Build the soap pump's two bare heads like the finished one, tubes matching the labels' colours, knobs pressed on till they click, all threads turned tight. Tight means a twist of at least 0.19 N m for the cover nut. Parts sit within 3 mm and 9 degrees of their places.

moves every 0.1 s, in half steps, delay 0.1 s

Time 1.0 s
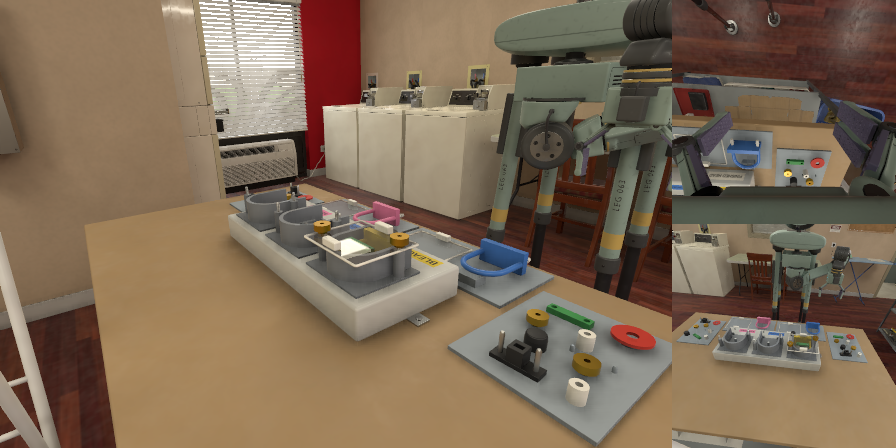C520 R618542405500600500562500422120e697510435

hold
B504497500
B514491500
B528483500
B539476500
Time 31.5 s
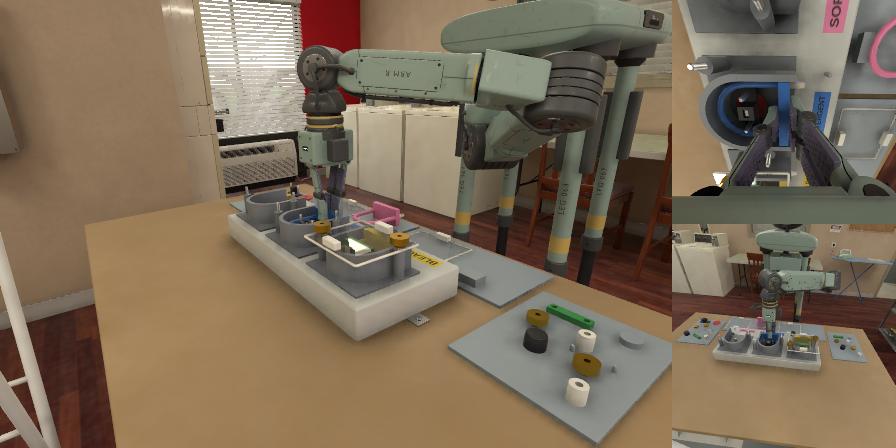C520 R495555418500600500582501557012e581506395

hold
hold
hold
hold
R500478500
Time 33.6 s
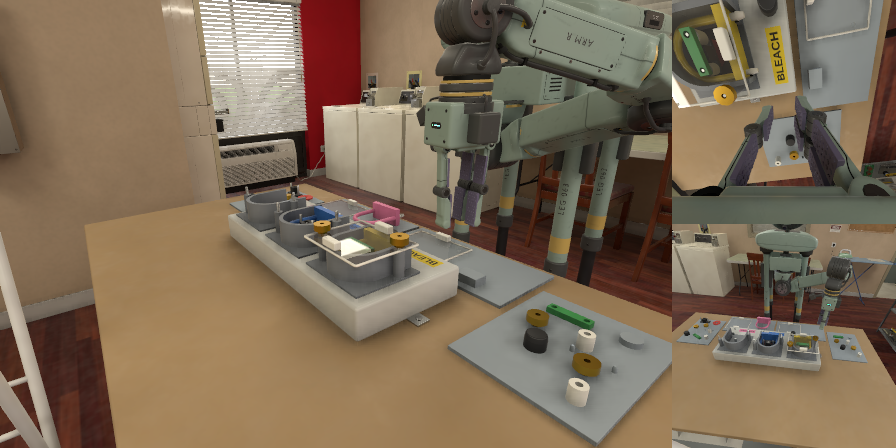C520 R544545373500600501591500541027e628508403

R569542437500506500500
R570546435500506500500
R569544439498508500500e529504515
R568544441498508500500e528494519
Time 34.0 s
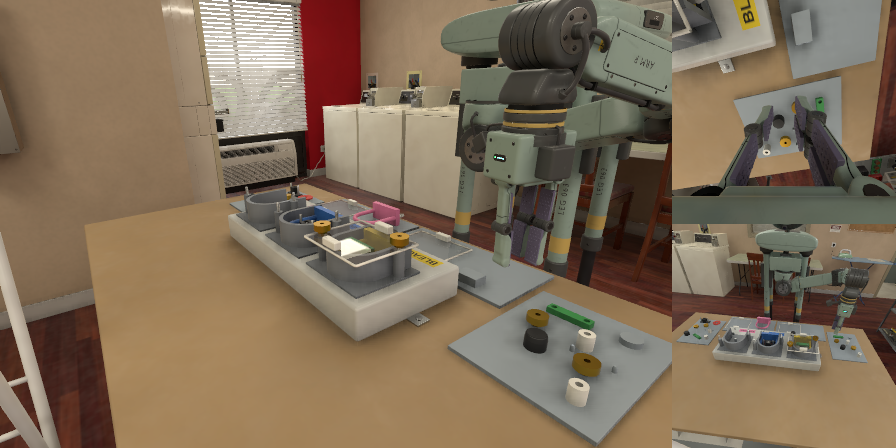C520 R562555357500600501594500535027e636513405

R563538444498506500500e520510509
R550532455498504500500
R537524468500504500500
R516510483
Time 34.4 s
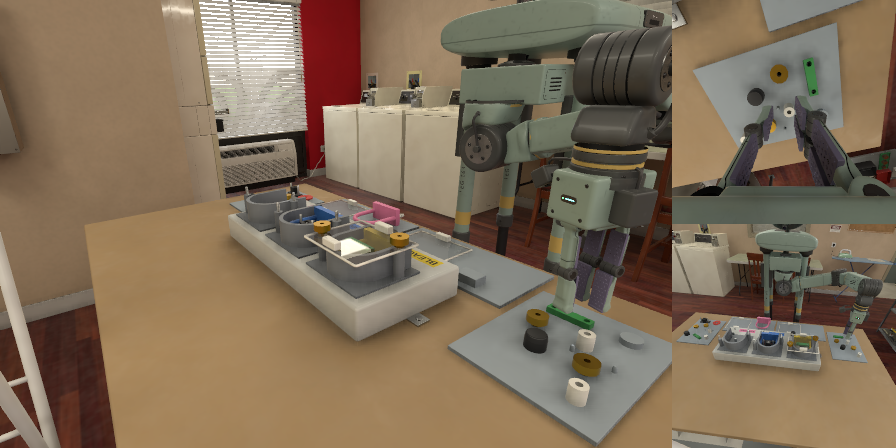C520 R573562347500600501595500531027e639516406

hold
hold
R500500502
R500502500
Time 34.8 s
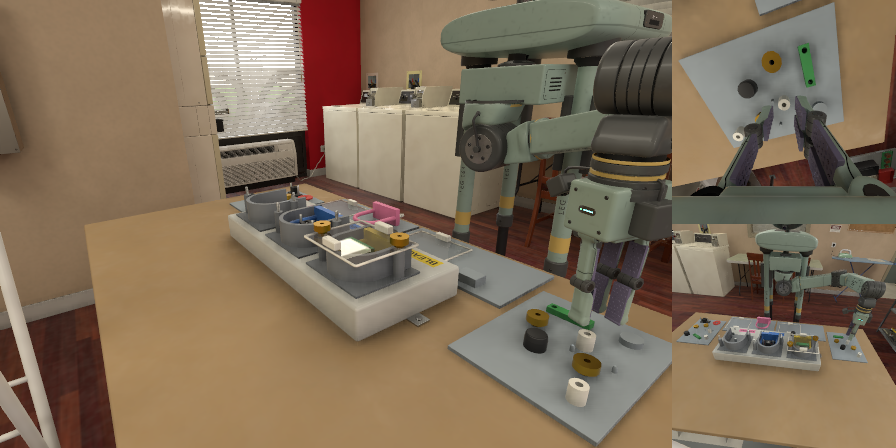C520 R573563346500600500595500531027e639516406

R500518500498500500500
R500534502
R500536500
R500528500
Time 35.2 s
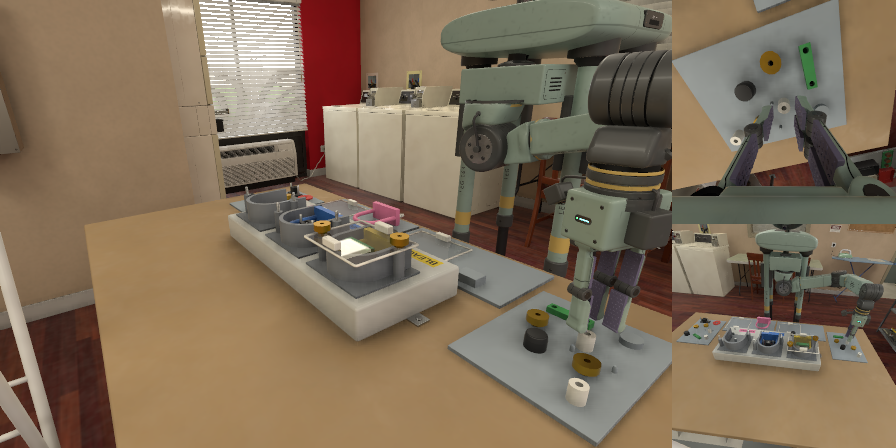C520 R573568346500600500595500531027e640519406

R500516500
hold
R500500500
R500500500500500500482
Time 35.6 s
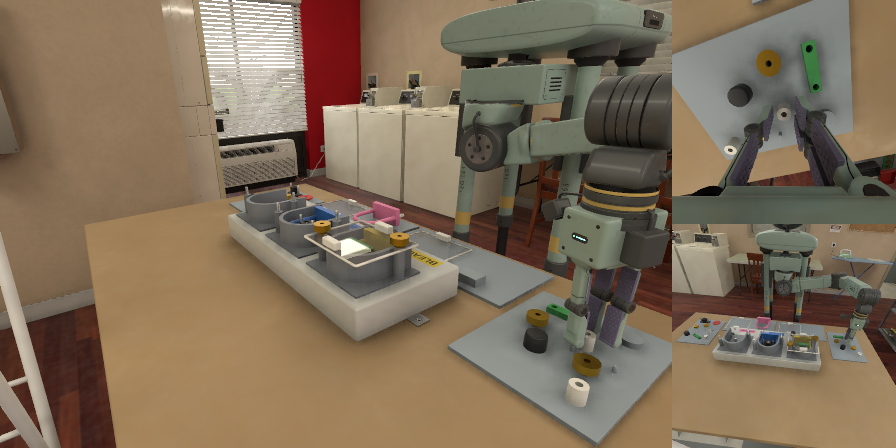C520 R573570346500600500595500531027e640520406

hold
hold
hold
hold
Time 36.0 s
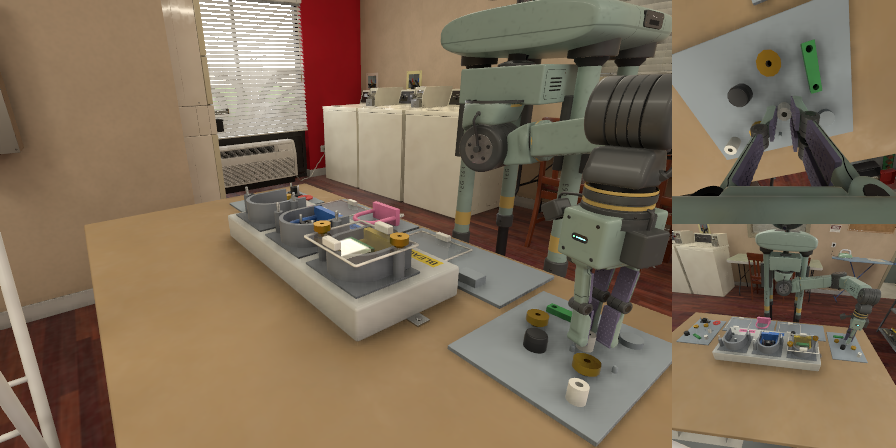C520 R573570346500600500595500531016e640520406

hold
hold
hold
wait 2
R500476500
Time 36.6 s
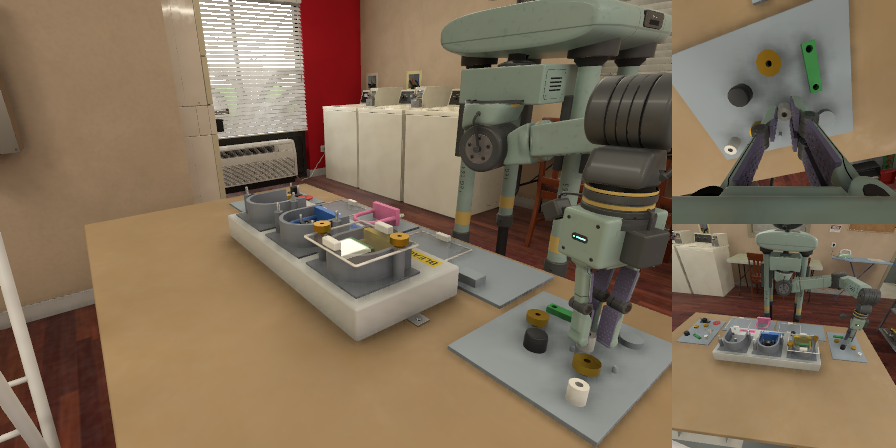C520 R573570346500600500595500531015e640520406

R495452503
R475440519
R452440537
R434444550
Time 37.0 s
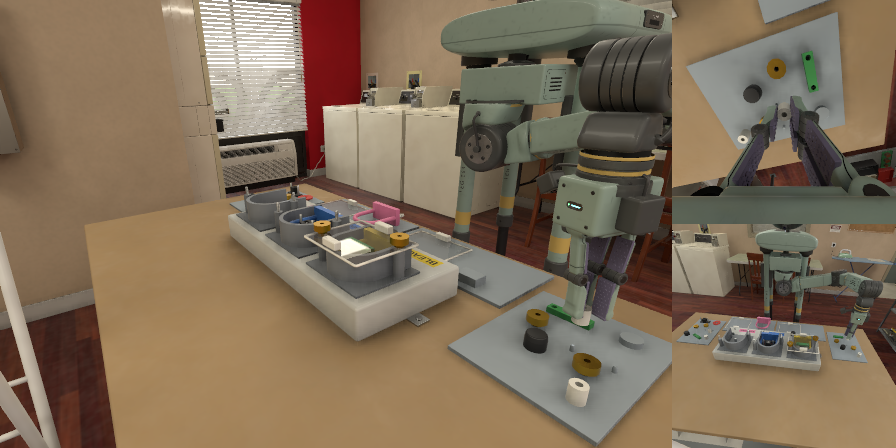C520 R566557352500600499595500531015e638514406

R429446553
R424448556502500500500
R424450556
R426452556
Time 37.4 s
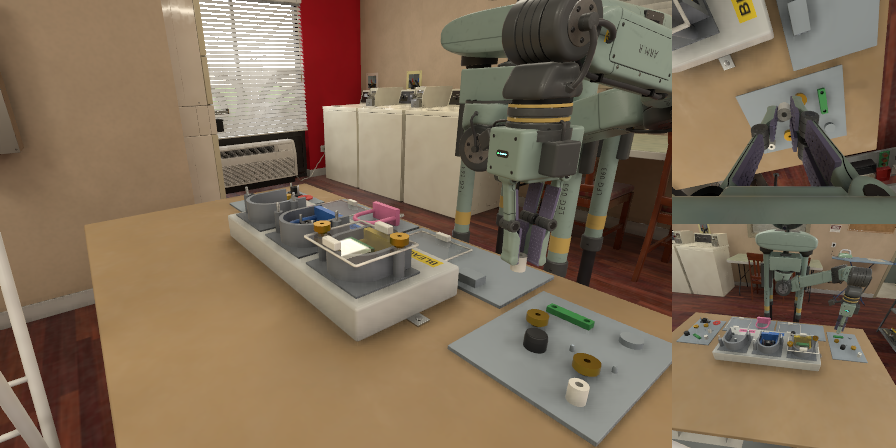C520 R552547362500600500595500531015e630507404

R424454557
R420462558
R419474560
R417488562
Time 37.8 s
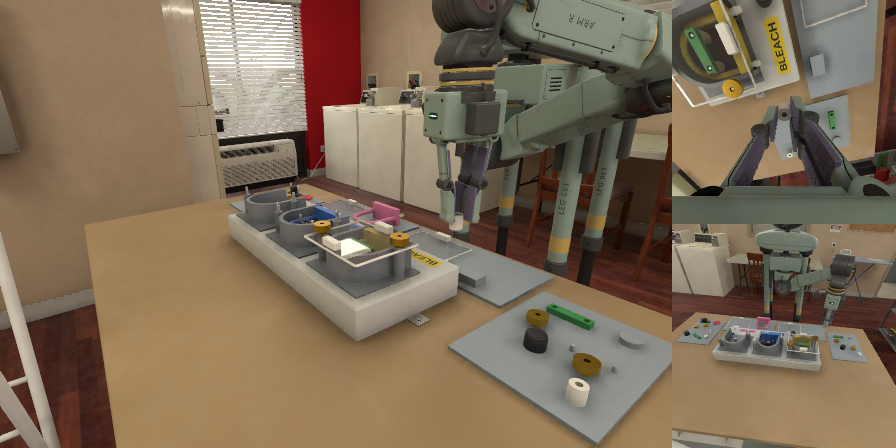C520 R533539377501600500595500531015e618500402

R414494563e438476493
R416498564
R417500562
R414500563e424512481
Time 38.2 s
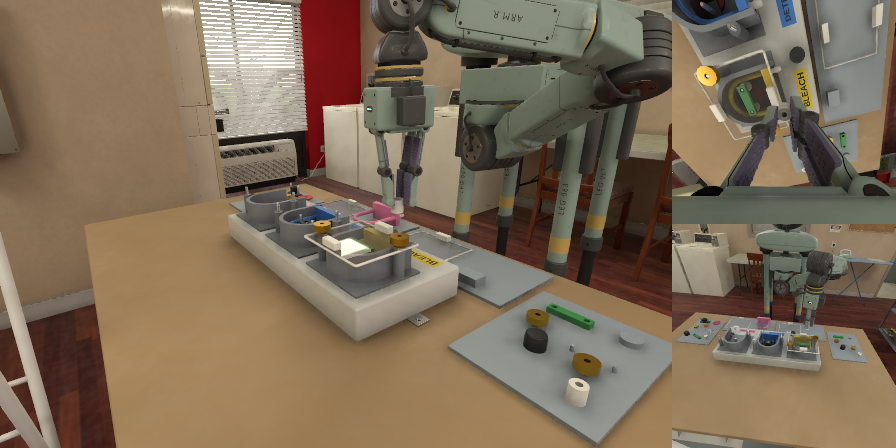C520 R514538391501600500595499531015e604496401

R417500562e420518482
R417502562
R417500562
R414500563
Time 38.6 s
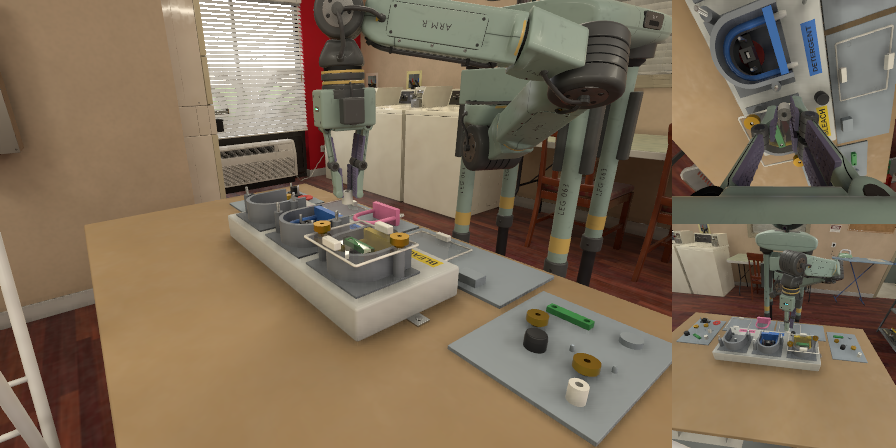C520 R498538403501600500595499531015e586497399

R419502562
R429512553
R445520540e444516503
R470528521e467534490
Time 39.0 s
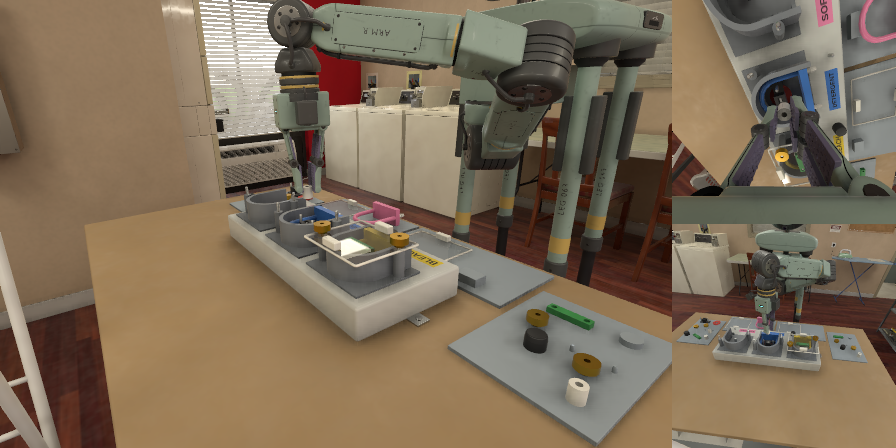C520 R482542416501600500595499531015e570498401

R490530508e489532487
R500526500
R502518500
R500510500
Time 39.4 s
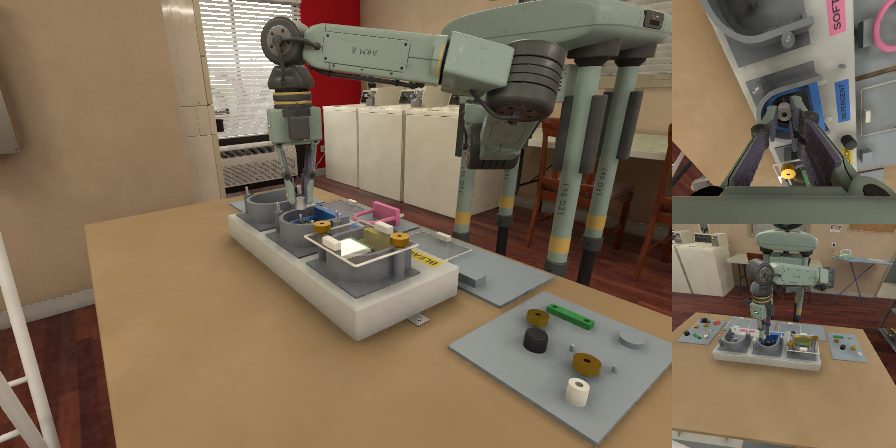C520 R482547416500600500595500531015e569502399

hold
hold
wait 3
R500504500
R500508500
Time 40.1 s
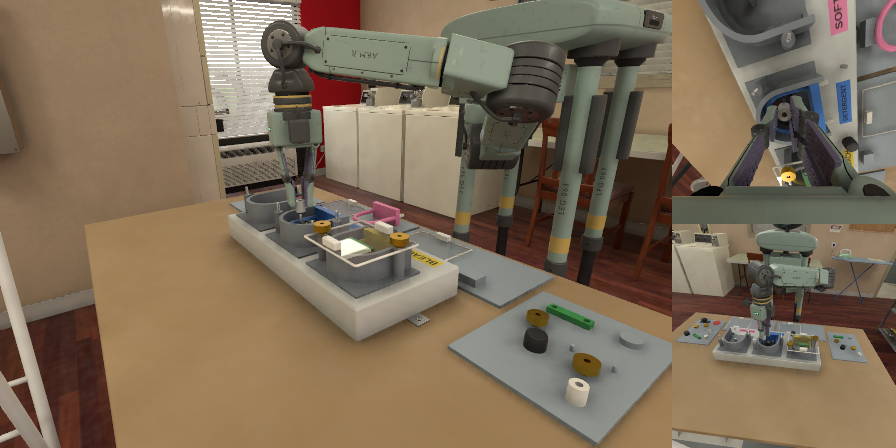C520 R482547416500600500595500531015e569503399

R500510500
R500512500
R500512500
R500510498
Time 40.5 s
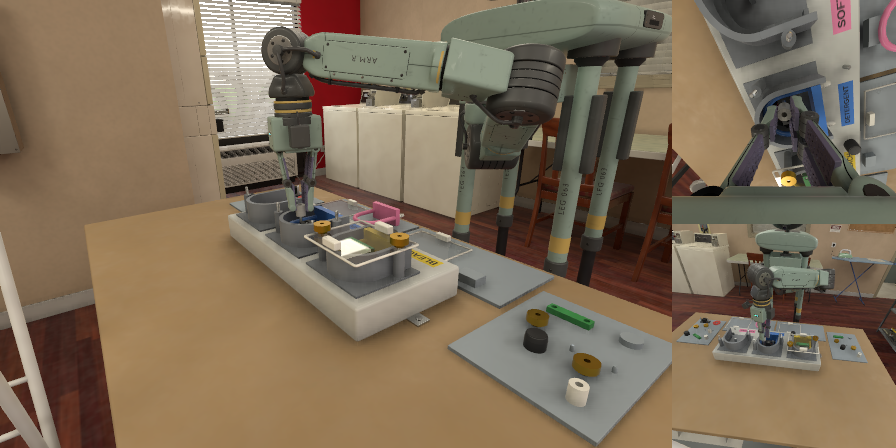C520 R482550416500600500595500531015e569504399

R500510498
R500510498
R500510498
R500510500
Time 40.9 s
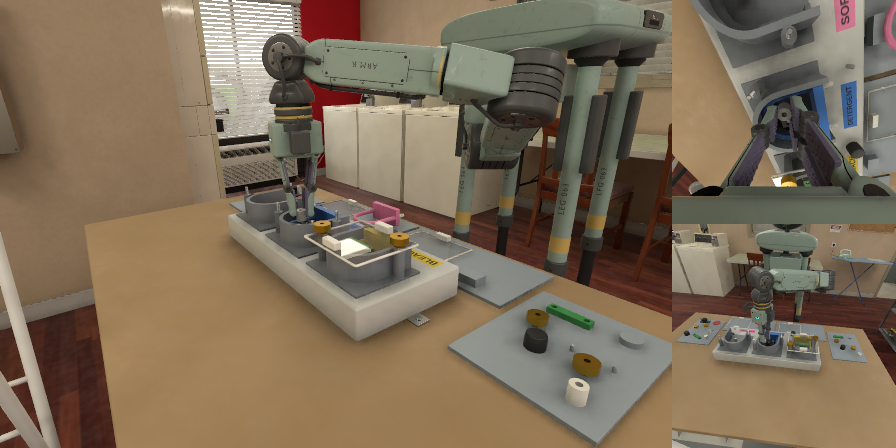C520 R482552416500600500595500531015e569505398

R500510500
R500510500
hold
hold
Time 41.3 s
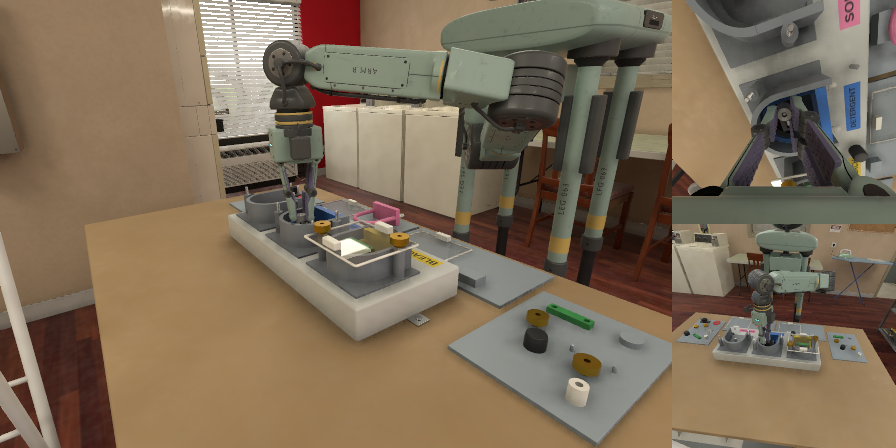C520 R482554416500600500595500531015e569506398

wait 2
R502500500500500500510
R502500500500500500506
R500500500
hold
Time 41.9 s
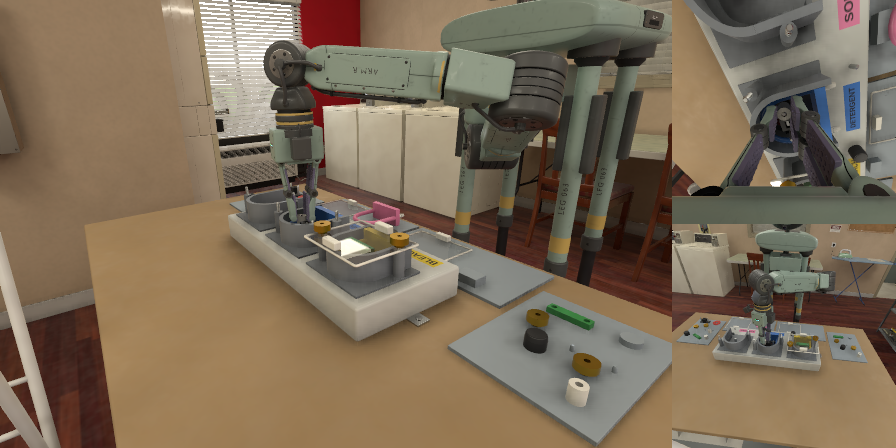C520 R482554416500600500595500531021e570506398

hold
hold
hold
R500476500
R505450495
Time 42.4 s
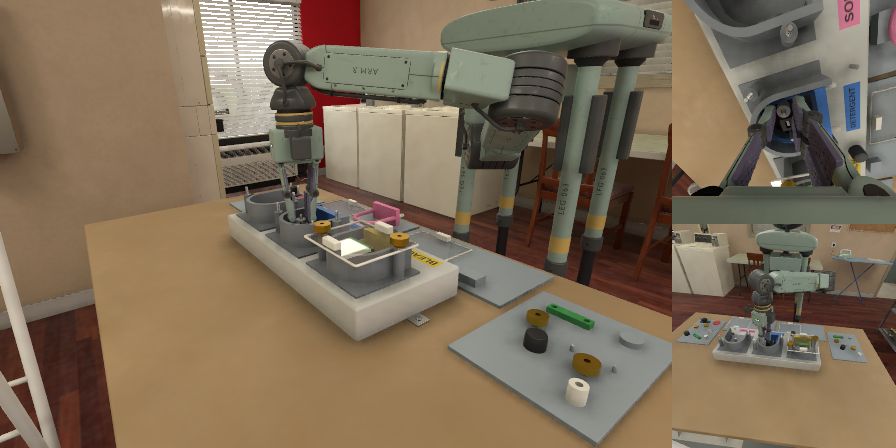C520 R482552416500600500595500531021e569505398

R523444473500496500500
R546452447500492500506
R561472429502490500500
R569490420500490500500
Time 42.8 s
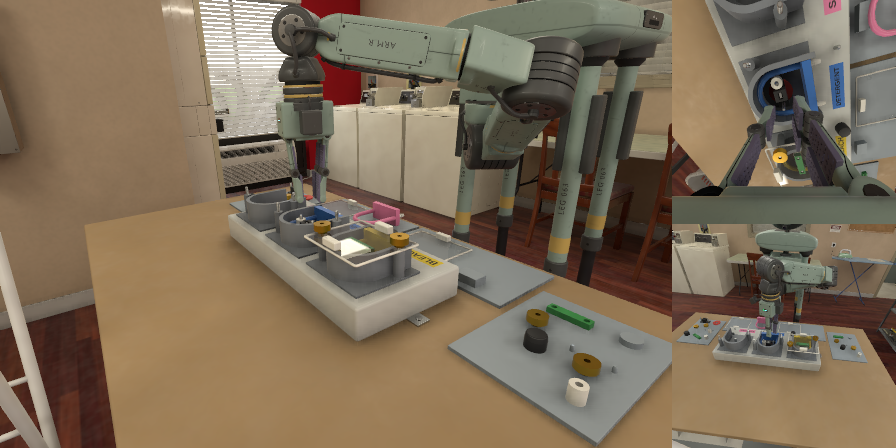C520 R491542406500600500594500535027e578502398

R572500419500492500500
R574500417500492500500
R572500417500492498500
R572500417500490498500
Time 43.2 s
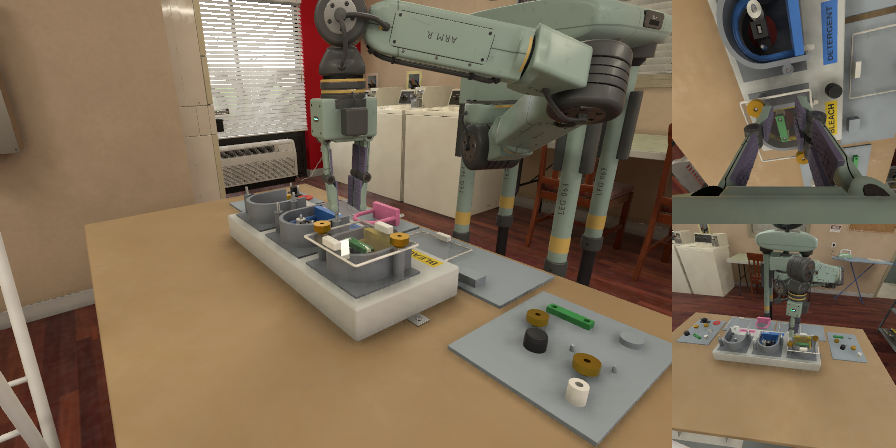C520 R508542385500600501591500542027e593504396

R572500419498490500500
R574502417498492500500
R572506419500492498500
R573512415500490498500
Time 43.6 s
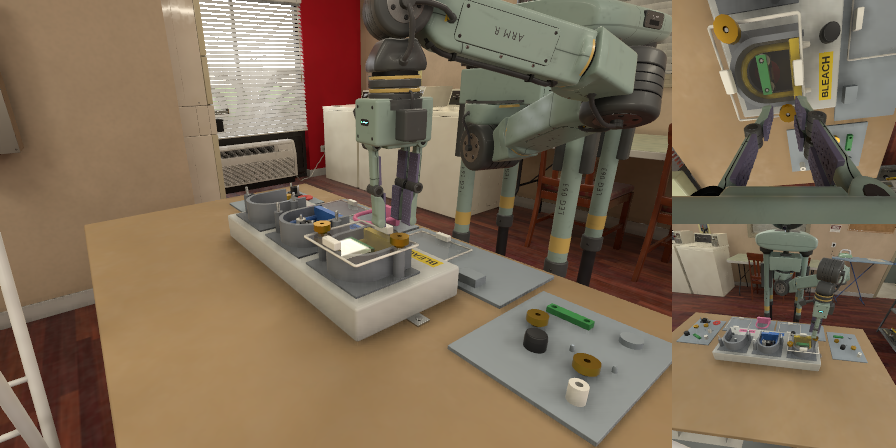C520 R522542369500600501588500547027e605507396

R572520419498492500500
R569528422498492500500
R569538422498490500500
R566542424500492500500
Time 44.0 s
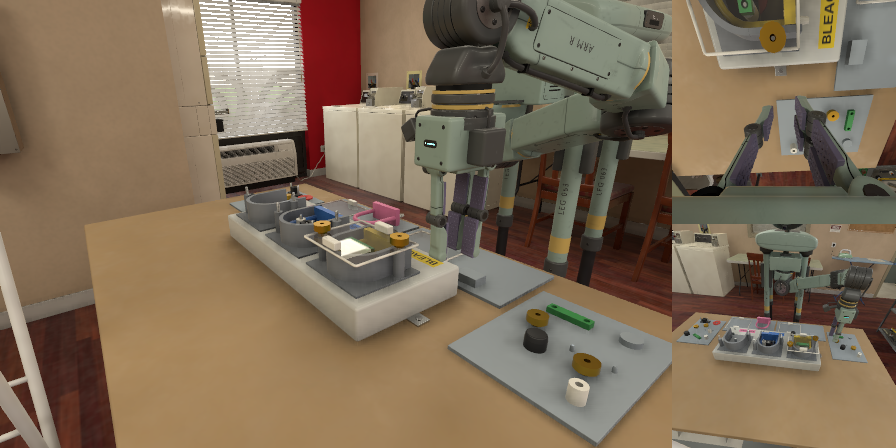C520 R537548352500600501585500553027e612511396

R566544424500492500500
R566544426498490500500
R563542427498492500500
R560540430498492500500
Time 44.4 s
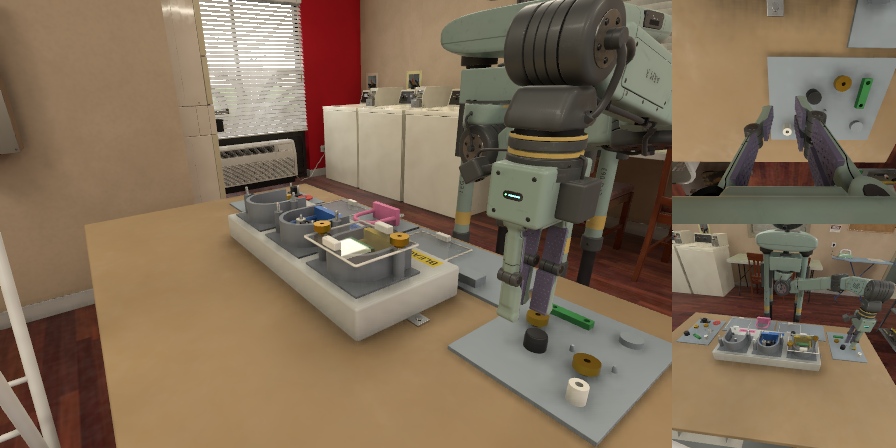C520 R553559333499600501581500559027e616517395

R548532446498494500500
R534524461498496500500
R515510479
hold
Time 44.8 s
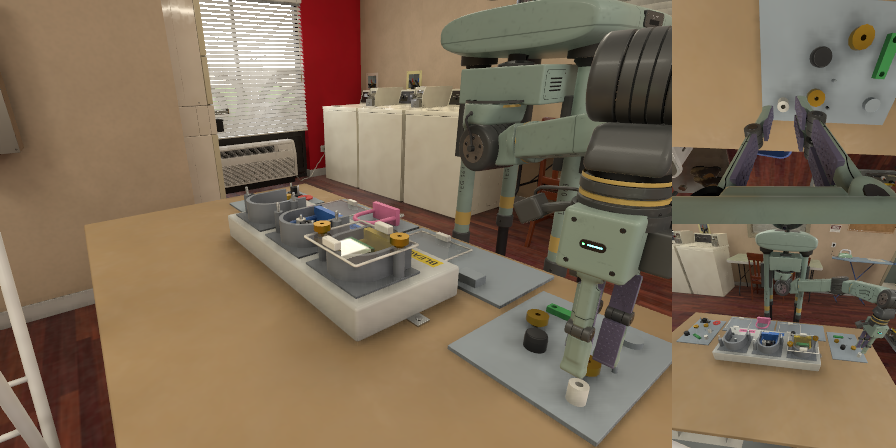C520 R560563326499600501579500561027e616519395

hold
hold
R500518500500498498500
R498536501
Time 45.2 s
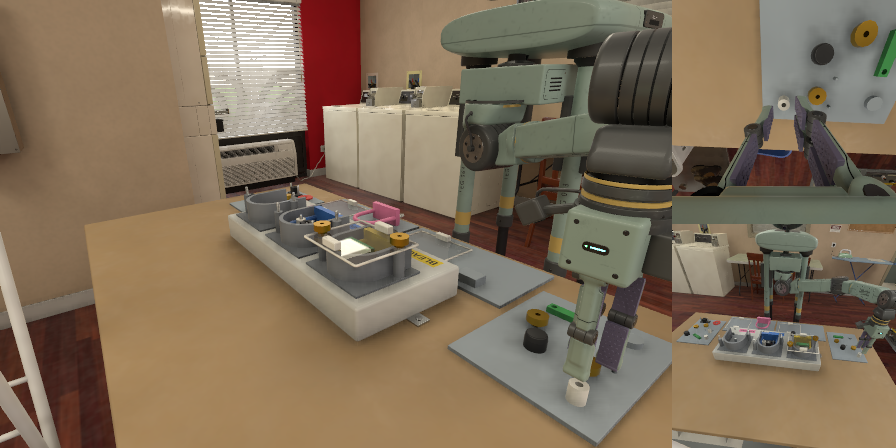C520 R559565326500600501579499562027e616520395

R498538501
R500526500498500500500
R500514500
hold
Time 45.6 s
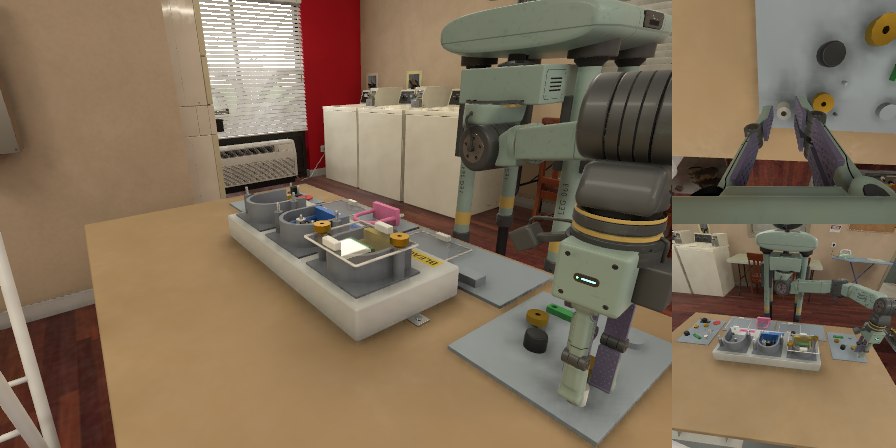C520 R559570326501600500579500562027e617523394

hold
R500500500500500500482
hold
hold
hold
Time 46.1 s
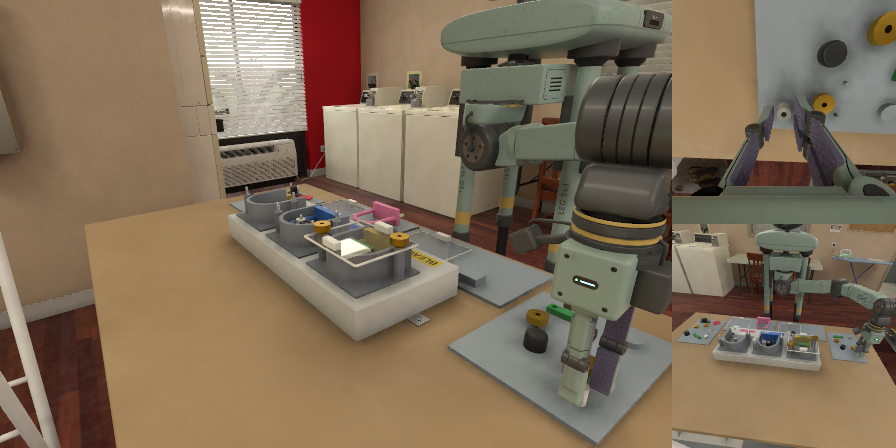C520 R559570326501600500579500562019e617523394

hold
hold
hold
hold
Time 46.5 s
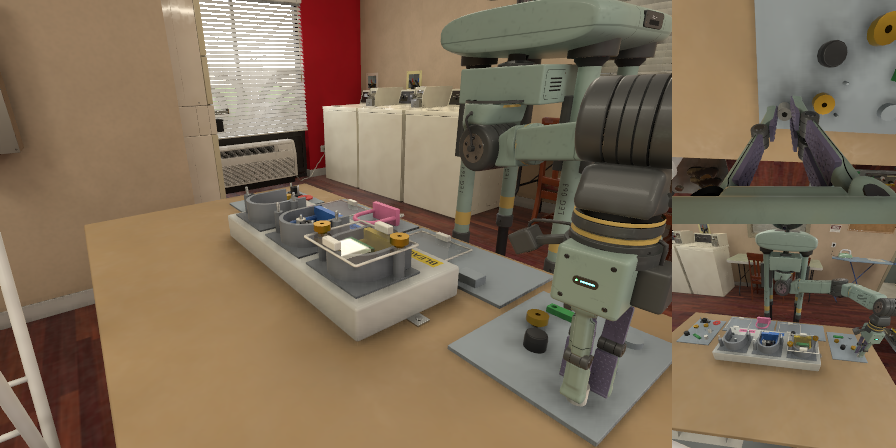C520 R559570326501600500579500562015e617523394

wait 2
R498476501
R494452507
R474438529500498500500
R455440551500494500500
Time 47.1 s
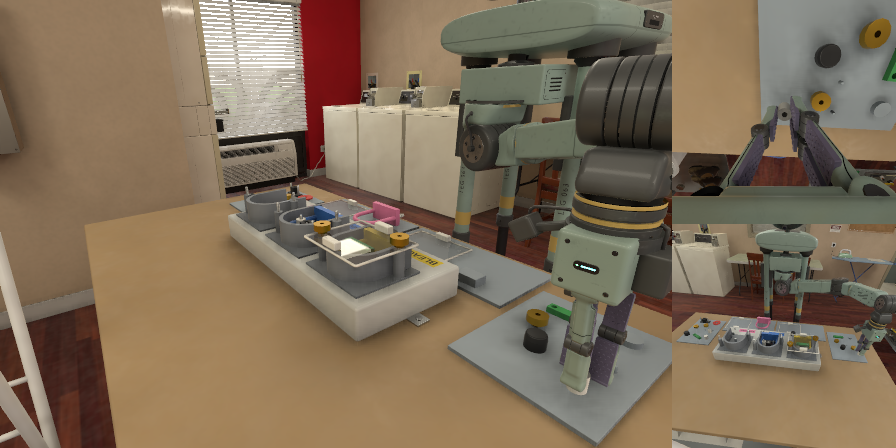C520 R558564328500600500579500562015e616518395

R443446564502494500500
R438450569501494502500
R437454571502494500500
R434452574502494500500
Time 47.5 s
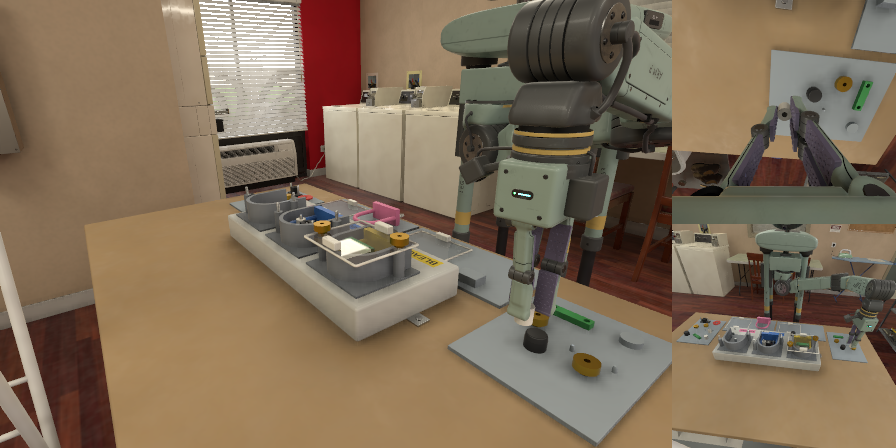C520 R546552342500600500576500565015e614512396

R435454572502494500500
R432454574502494500500
R435462572502494500500
R430470575500494500500
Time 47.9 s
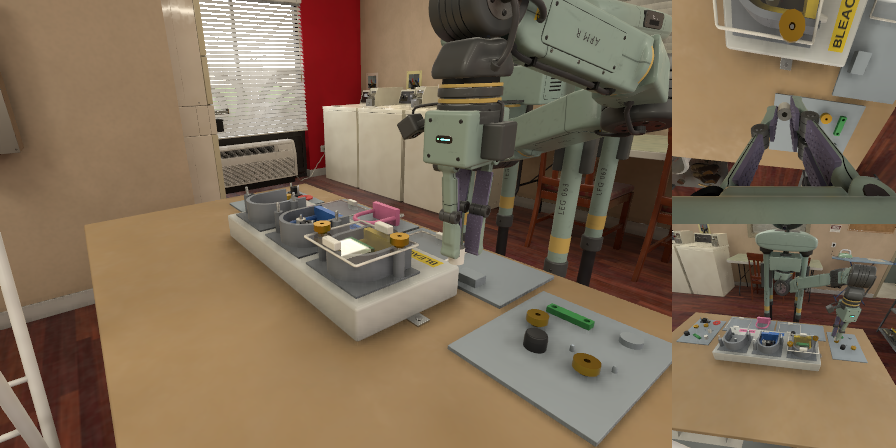C520 R530541360500600500572500569015e608506397

R429482579500494500500
R426492581502494500500
R426496581501494502500
R428498581500494502500
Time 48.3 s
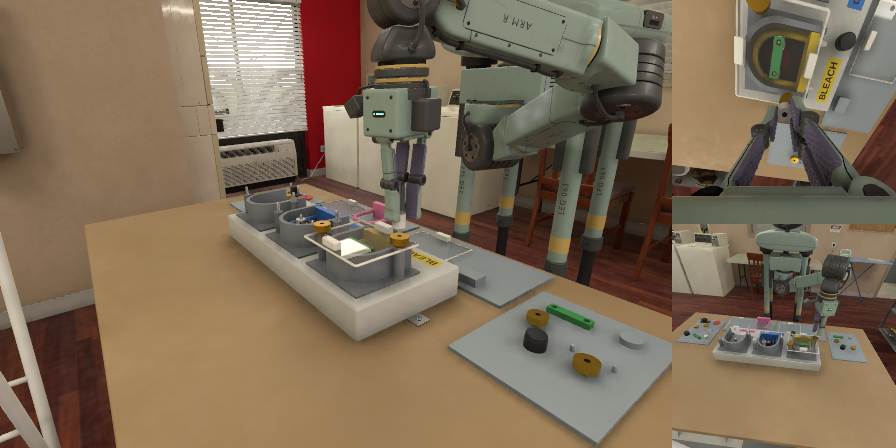C520 R514539377500600500569500573015e599502397

R428500581500494500500
R429500577502494500500
R426500581502494500500
R429502579500494500500
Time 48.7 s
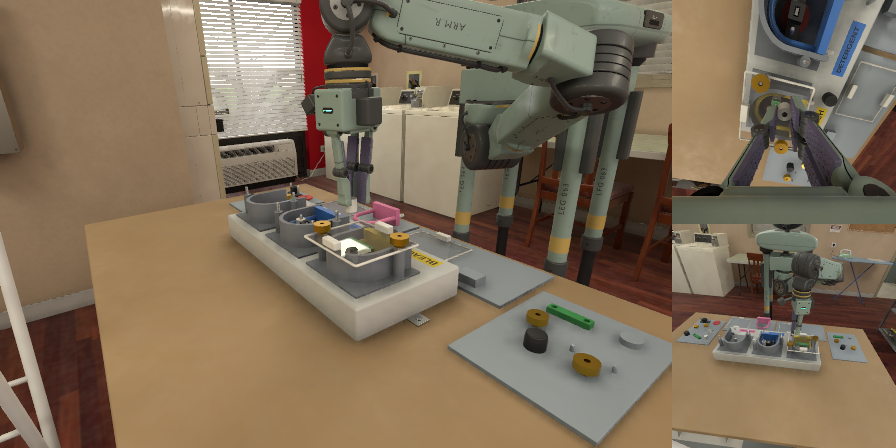C520 R499538395500600500565500576015e586499398

R437510571500494502500
R449520555
R472528530502498500500
R492530508502498500500
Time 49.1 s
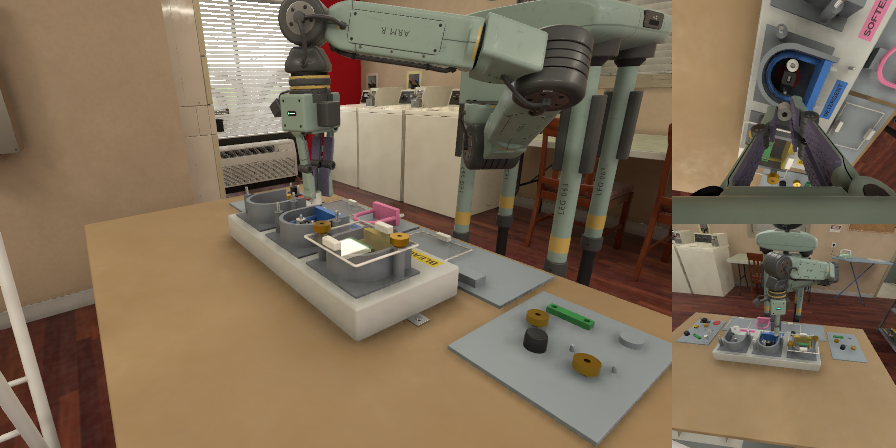C520 R488542407500600500563500577015e576499399

R500524500e507504498
R502518499
R500510498
R500504498
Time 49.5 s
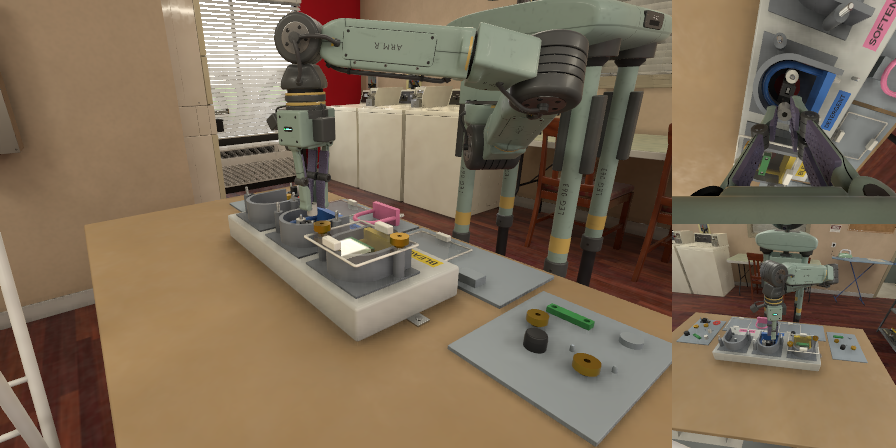C520 R488546407500600501562500578015e577500399

hold
hold
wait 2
R500504500498500500500
R500508500
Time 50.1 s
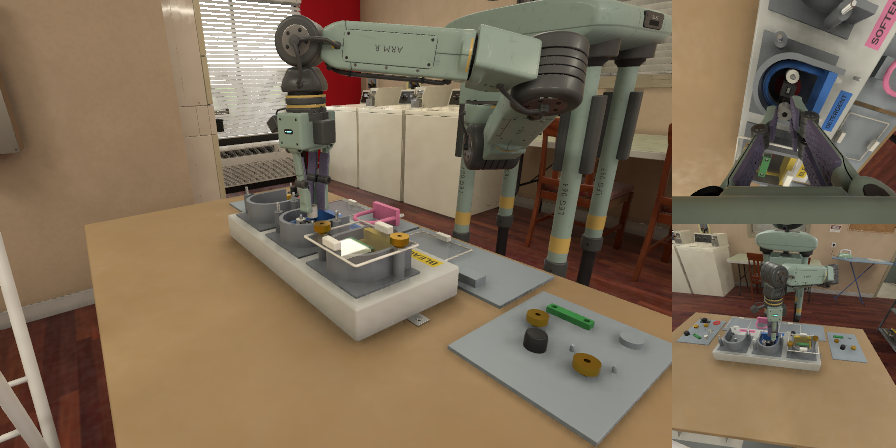C520 R488547407500600500562500578015e577500399

R498510500
R500512500
R500512502
R500512500
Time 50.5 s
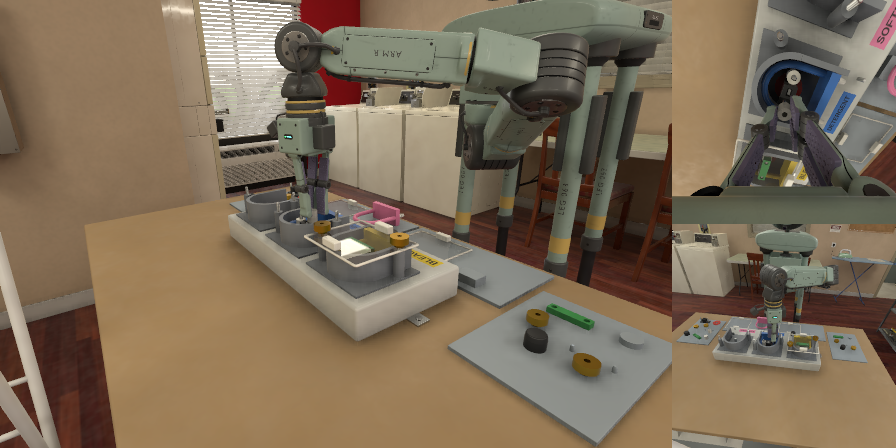C520 R488549407500600500563500578015e577501398

R500510500
R500510502
R500510502
R498510500
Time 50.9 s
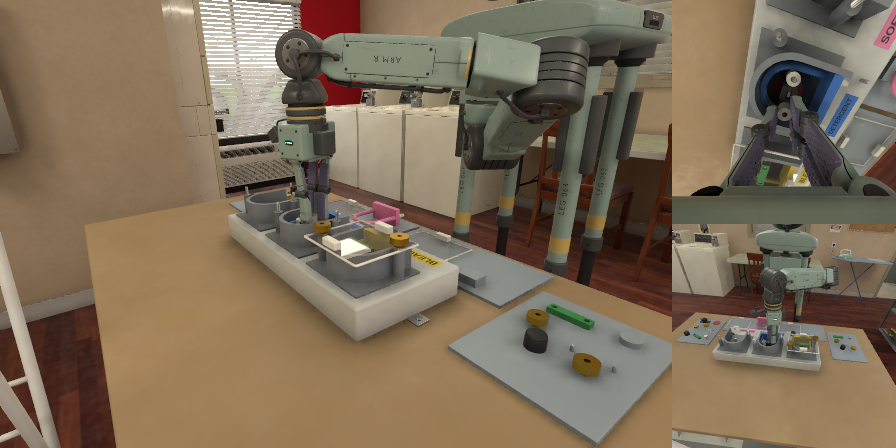C520 R488552407500600500562500578015e577502398

R500510500
R500510500
R500506500
hold
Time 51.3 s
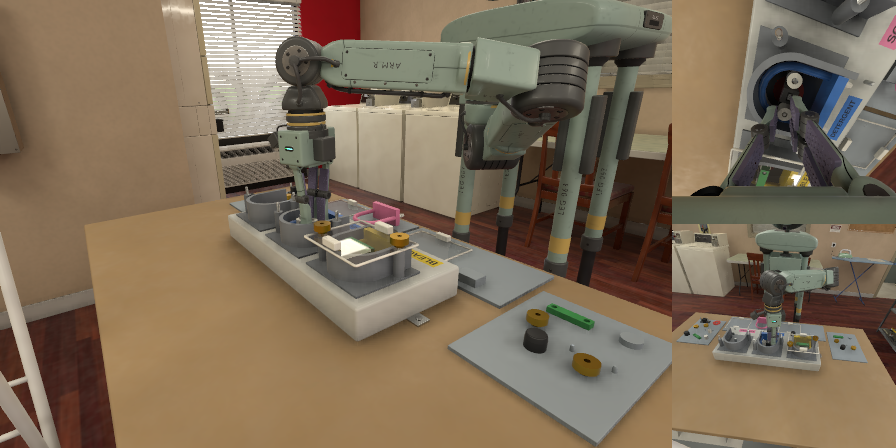C520 R488554407500600500562500578015e577503397

hold
R500500500500500500510
R500500500500500500506
hold
hold
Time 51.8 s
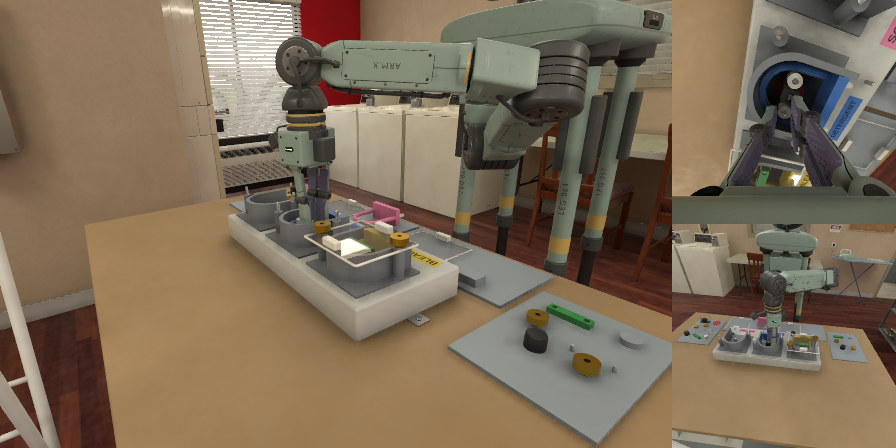C520 R488554407500600500562500578022e577503397

hold
hold
R500476500
R505454497500502500500
R528444486500504500500
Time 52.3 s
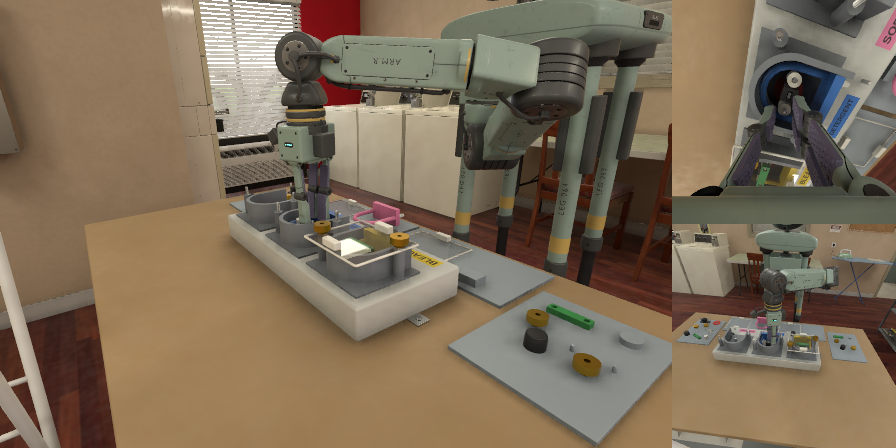C520 R489547407500600500563500577022e577501398

R557450471500506500503
R578470461500508500500
R590490454500508498500
R592500453500508498500
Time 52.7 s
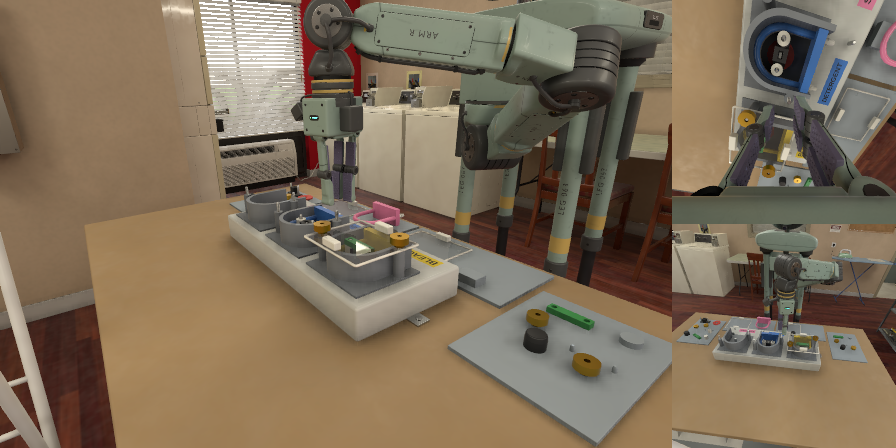C520 R503542399500600500567500574025e592499398

R594502451500508498500
R594500453500508498500
R594500451500508500500
R594504453500508500500
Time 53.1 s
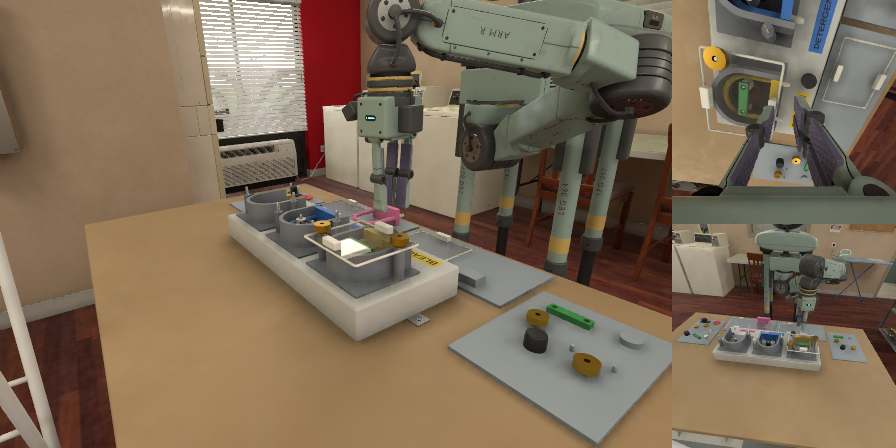C520 R524542388499600500571501570025e612503399

R592508453500508498500
R594516453500508498500
R590524454500508498500e569522521
R587536456500508498500e570504534
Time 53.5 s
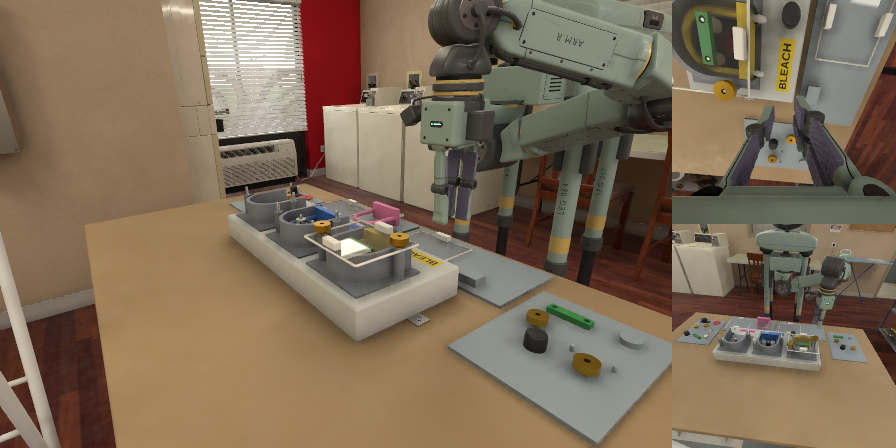C520 R544545378499600500576500565025e628509402

R585542455500510498500e566506535
R585544457500508500500
R585548457500508500500
R582548459498508500500e548530524
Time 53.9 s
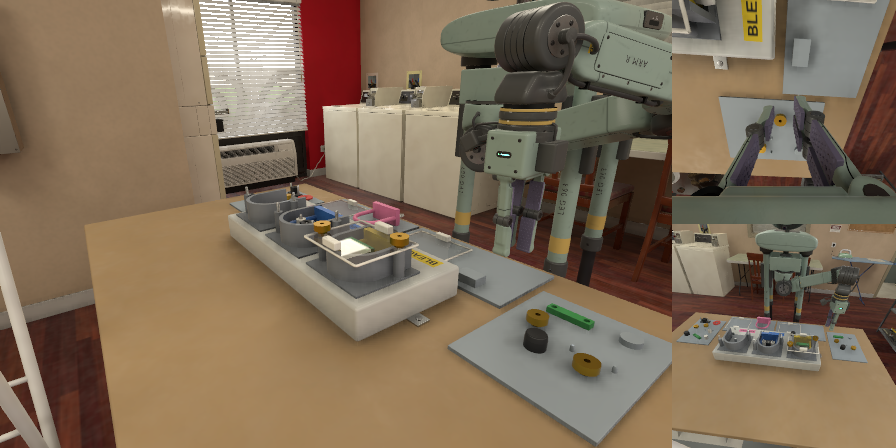C520 R563555369499600500580500560025e641514409

R578544461499508498500e540502530
R561534470500506498500e530492528
R542522480
R521512489498502500500
